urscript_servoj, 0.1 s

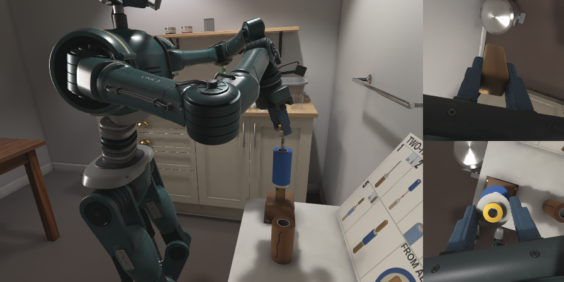R joints 77 31 -71 109 -113 94 53, 477 -72 1080, 32 11 -94, 35 -94 0, 41. L joints 91 45 -74 112 -98 95 145, 473 163 1149, 32 -5 -95, -93 18 -32, 27. Torso joints 476. Base. Camera 364 -767 1291, -11 94 -34, 99 10 -4
servoj([1.3493, 0.5365, -1.2315, 1.9078, -1.9645, 1.6448, 0.9192]) # right
rq_move(160) # right
servoj([1.5962, 0.7863, -1.2872, 1.9624, -1.7190, 1.6657, 2.5235]) # left
rq_move(192) # left
set_torso([0.476])
set_base([0.000, 0.000, 0.0000])

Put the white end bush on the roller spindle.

servoj([1.3420, 0.5296, -1.2393, 1.8912, -1.9799, 1.6298, 0.9105]) # right
rq_move(174) # right
rq_move(215) # left
